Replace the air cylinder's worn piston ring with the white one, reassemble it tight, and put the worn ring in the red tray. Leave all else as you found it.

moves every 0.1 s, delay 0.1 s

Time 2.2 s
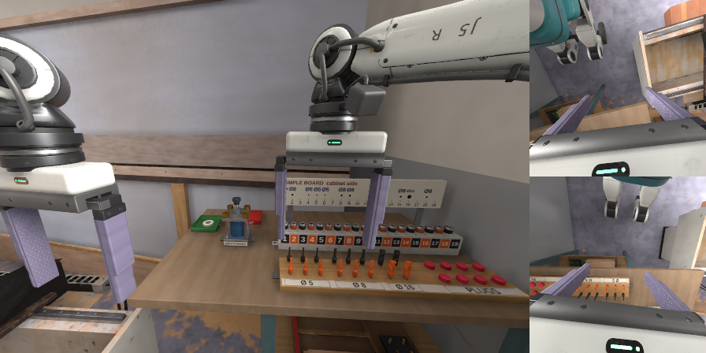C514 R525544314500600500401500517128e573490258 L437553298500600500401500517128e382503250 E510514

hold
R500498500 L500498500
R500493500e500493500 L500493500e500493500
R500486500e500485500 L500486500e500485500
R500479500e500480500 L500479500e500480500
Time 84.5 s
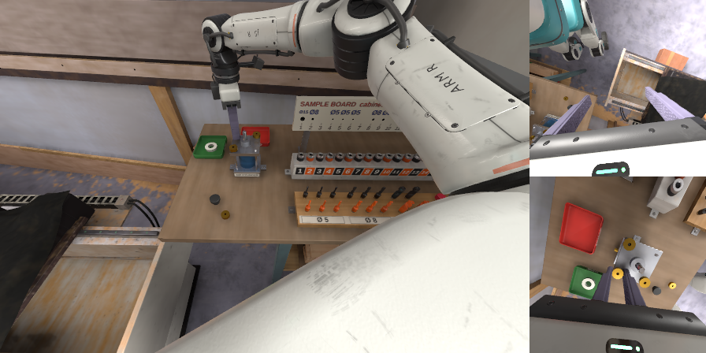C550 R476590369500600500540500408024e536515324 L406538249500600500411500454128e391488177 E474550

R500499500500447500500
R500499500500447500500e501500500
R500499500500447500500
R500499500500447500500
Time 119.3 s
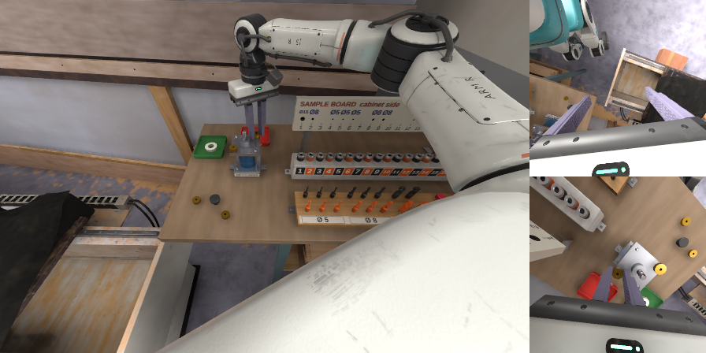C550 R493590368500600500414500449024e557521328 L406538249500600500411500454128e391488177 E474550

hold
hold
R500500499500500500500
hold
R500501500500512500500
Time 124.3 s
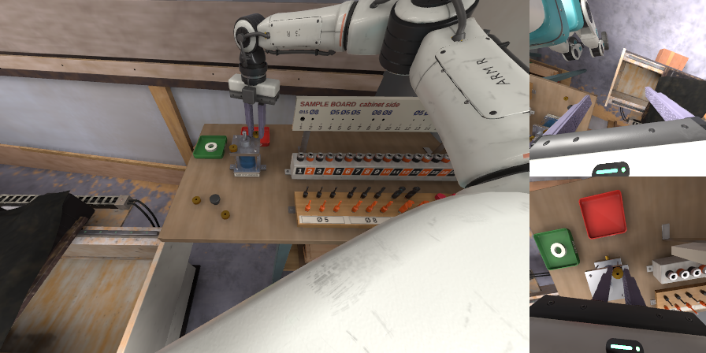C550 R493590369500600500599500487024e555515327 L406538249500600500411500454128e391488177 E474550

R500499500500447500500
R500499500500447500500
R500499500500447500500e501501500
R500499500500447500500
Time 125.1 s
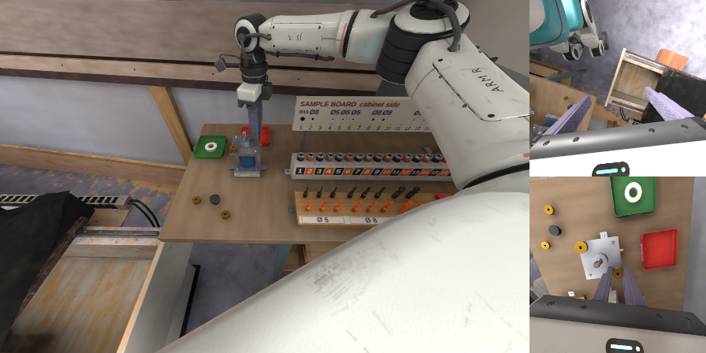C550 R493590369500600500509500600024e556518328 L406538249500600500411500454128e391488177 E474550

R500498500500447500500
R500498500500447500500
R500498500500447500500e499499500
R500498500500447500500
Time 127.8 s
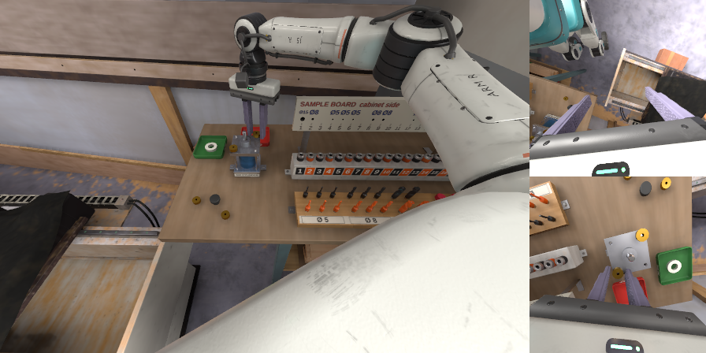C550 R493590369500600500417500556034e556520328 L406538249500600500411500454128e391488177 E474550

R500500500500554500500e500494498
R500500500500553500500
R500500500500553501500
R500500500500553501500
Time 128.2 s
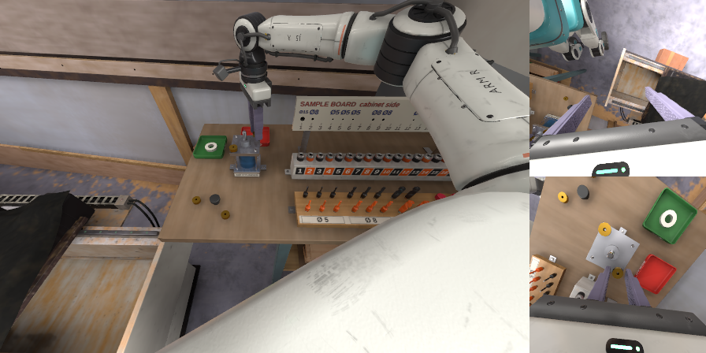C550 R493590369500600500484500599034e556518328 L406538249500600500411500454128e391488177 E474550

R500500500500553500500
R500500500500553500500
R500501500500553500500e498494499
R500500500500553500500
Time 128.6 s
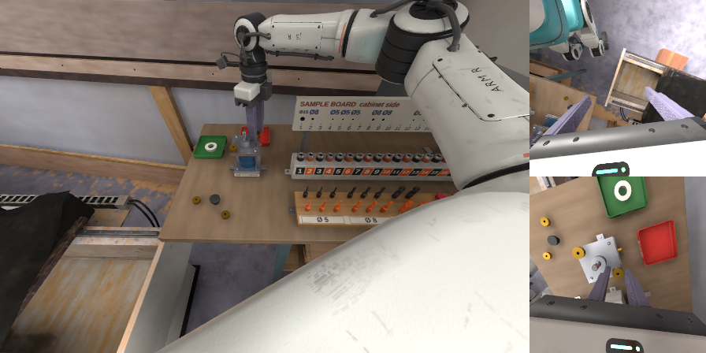C550 R493590369500600500560500580034e556516327 L406538249500600500411500454128e391488177 E474550

R499500500500553500500
R500500500500553500500
R500500500500553500500
R500500500500554500500
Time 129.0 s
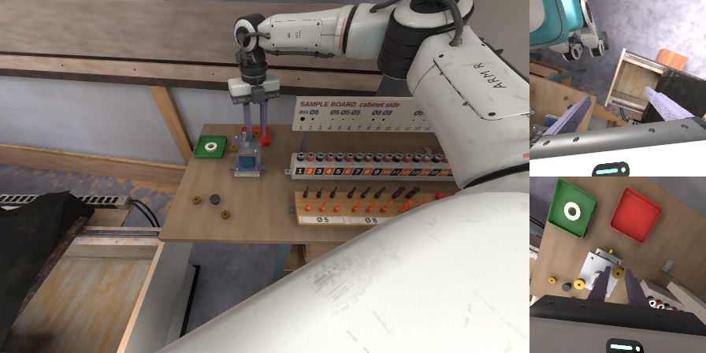C550 R493590369500600500599500513034e555515327 L406538249500600500411500454128e391488177 E474550

R500500500500554500500
R500500500500553500500e498493498
R500500499500553500500
R500500500500553500500
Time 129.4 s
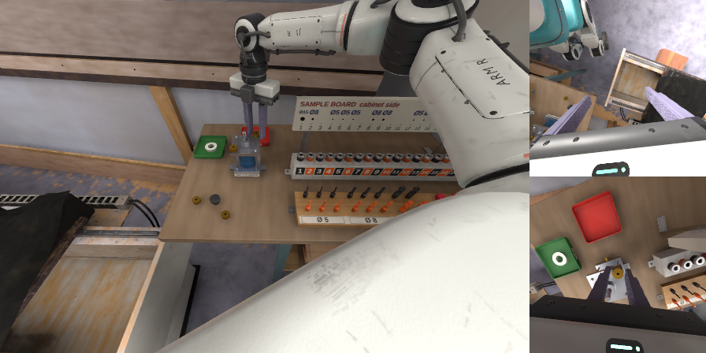C550 R493590369500600500578500437034e555512326 L406538249500600500411500454128e391488177 E474550

R500500500500553500500
R500501500500553500500
R500500500500541500500
R500500500500520500500
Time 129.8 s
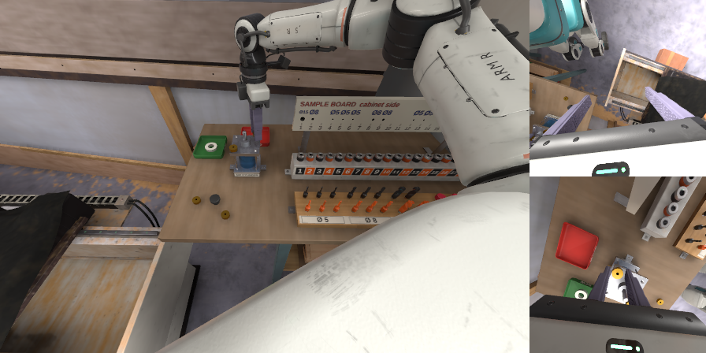C550 R493590368500600500511500401034e554511326 L406538249500600500411500454128e391488177 E474550

R500500500
hold
hold
R500500500500500500466
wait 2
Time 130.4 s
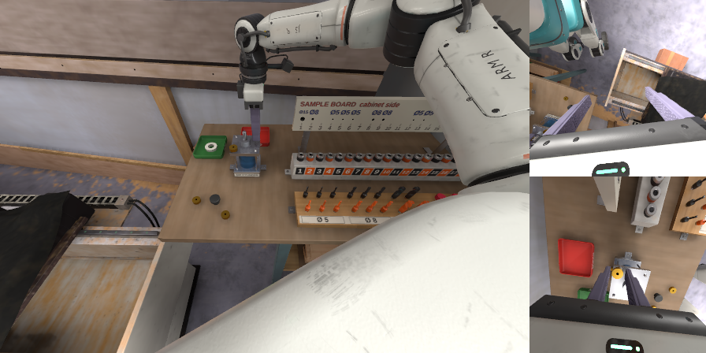C550 R493590369500600500500500400034e554510326 L406538249500600500411500454128e391488177 E474550

hold
hold
hold
R500500500500488499500
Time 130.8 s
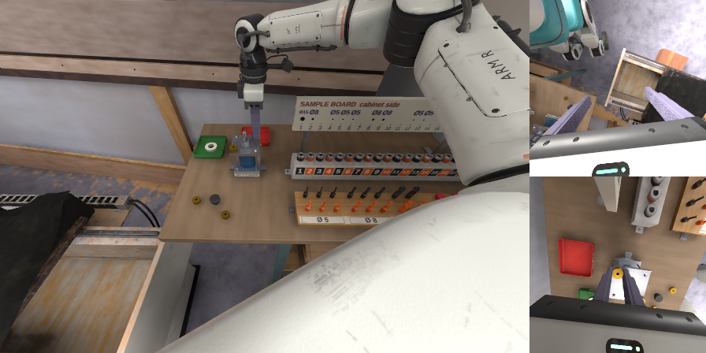C550 R493590369500600500500500400023e554510326 L406538249500600500411500454128e391488177 E474550

R500500500500466499500e499501500
R500499500500451500500
R500499500500448500500
R500499500500447500500
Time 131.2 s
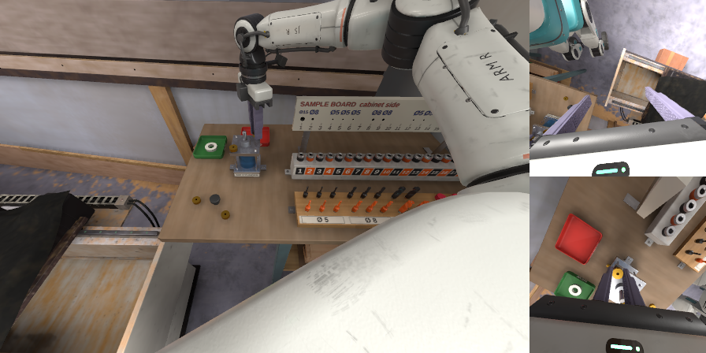C550 R493590369500600500559500420023e555512326 L406538249500600500411500454128e391488177 E474550

R500499500500447500500
R500499500500447500500
R500499500500447500500
R500499500500447500500
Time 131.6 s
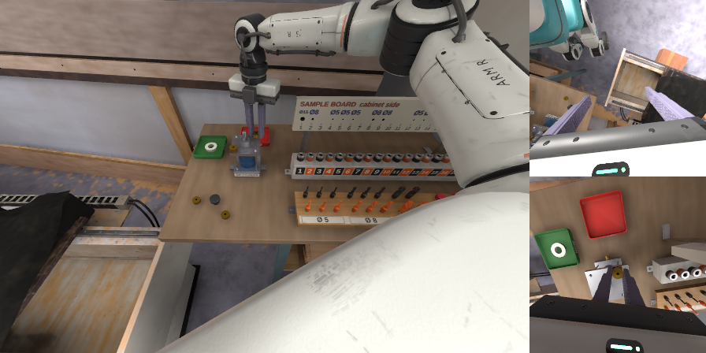C550 R493590368500600500599500487023e556515327 L406538249500600500411500454128e391488177 E474550

R500499500500446500500e501501500
R500499500500446499500
R500499500500447499500
R500499500500447500500
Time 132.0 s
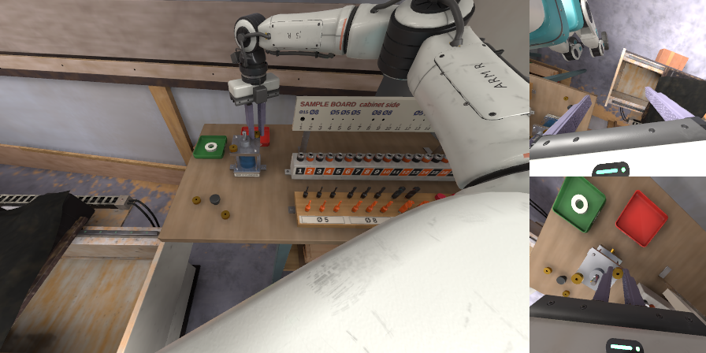C550 R493590368500600500578500563023e556516327 L406538249500600500411500454128e391488177 E474550

R500498500500447500500
R500498500500447500500
R500498500500447500500
R500498500500446500500
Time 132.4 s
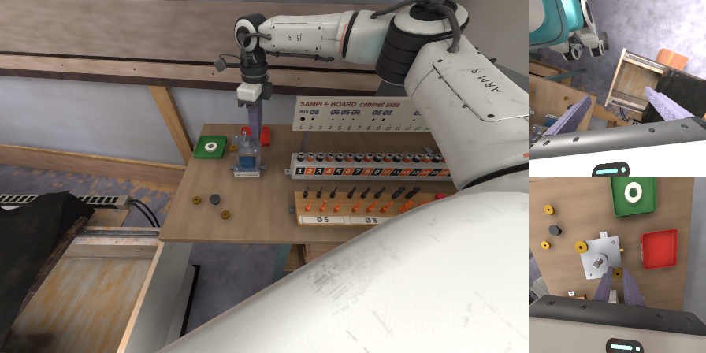C550 R493590368500600500509500600023e556518328 L406538249500600500411500454128e391488177 E474550

R500498500500446500500
R500498500500447500500e500500500
R500498500500447500500
R500498500500447500500
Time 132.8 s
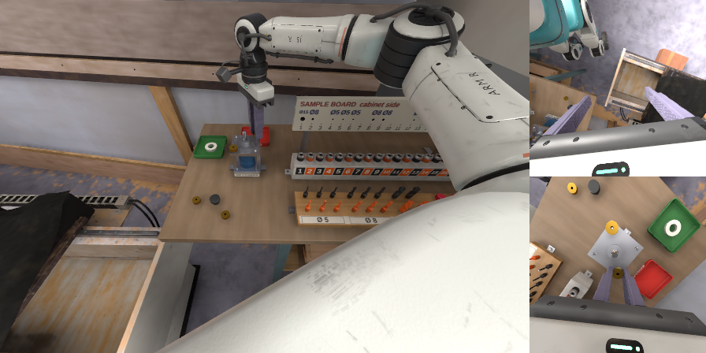C550 R493590369500600500434500575023e557520328 L406538249500600500411500454128e391488177 E474550

R500498499500447500500
R500498499500447500500
R500497499500447500500
R500499500500446500500
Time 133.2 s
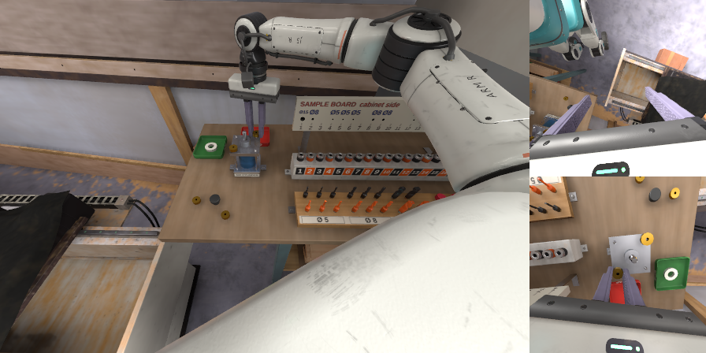C550 R493589369500600500400500505023e557521328 L406538249500600500411500454128e391488177 E474550

R500501500500446499500e498501500
R500501500500459499500
R500500500500480500500
hold
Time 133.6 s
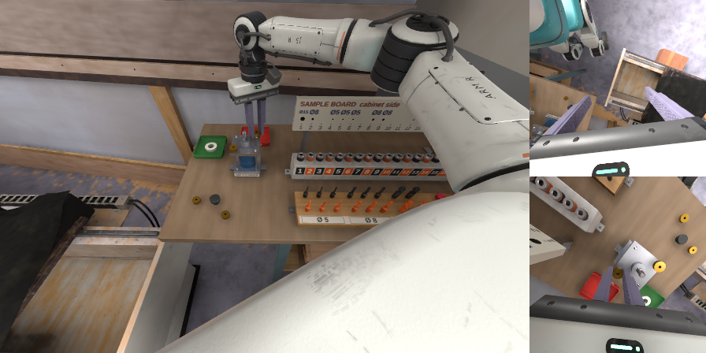C550 R493589369500600500414500449023e557522328 L406538249500600500411500454128e391488177 E474550

R500500500
hold
R500495499
R500486500
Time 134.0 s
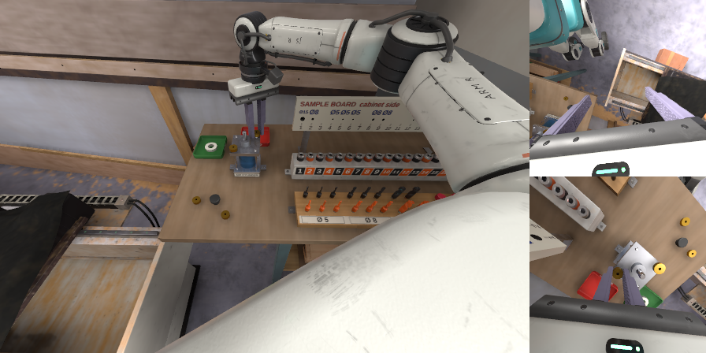C550 R493588368500600500414500449023e557521328 L406538249500600500411500454128e391488177 E474550

R502480499500504500500
R503480496500510500500
R507487491500521500500
R512497486500534500500
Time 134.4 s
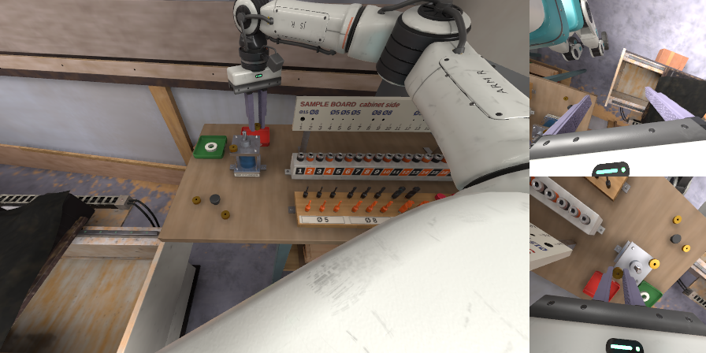C550 R495581367500600500407500464023e559518328 L406538249500600500411500454128e391488177 E474550

R515503483500542500500e523494497
R516504482499545500500
R516504481499546500500
R517505481500547500500
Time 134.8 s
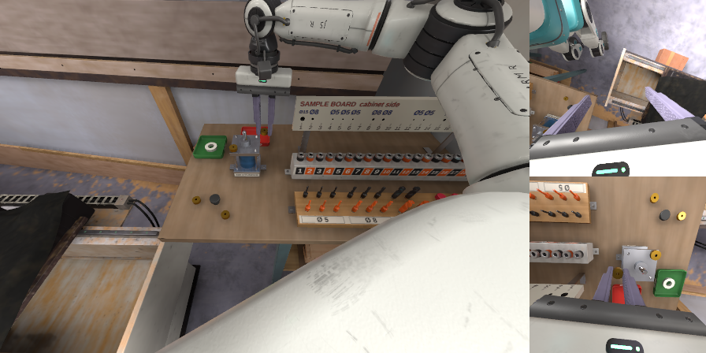C550 R502582359500600500404500529023e570516326 L406538249500600500411500454128e391488177 E474550

R517505482500547500500
R516505482499547500500e521497494
R516505481499547500500e521496493
R516504481500547500500e520497493
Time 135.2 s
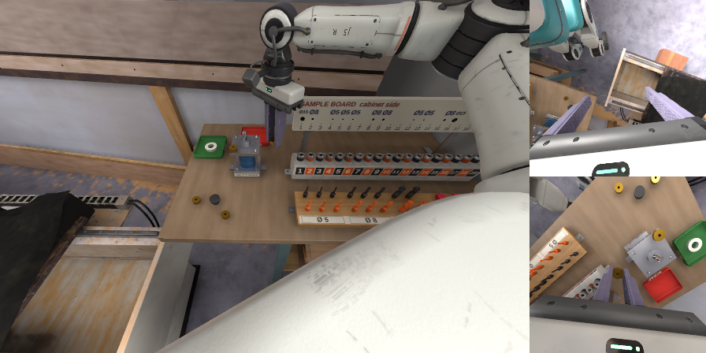C550 R509585351500600500447500585023e579515324 L406538249500600500411500454128e391488177 E474550

R516504482500546500500e519499493
R515504483499544500500e518500493
R512509486499536500500e516501494
R508514490500525500500
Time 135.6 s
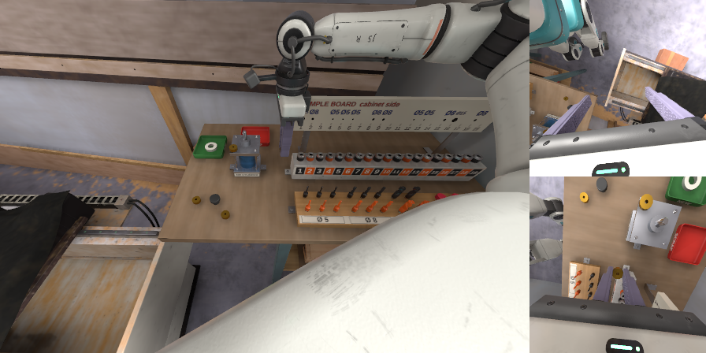C550 R515587344500600500507500600023e587515321 L406538249500600500411500454128e391488177 E474550

R505526494500514500500
R502540498500506500500
R500548500
R500550500
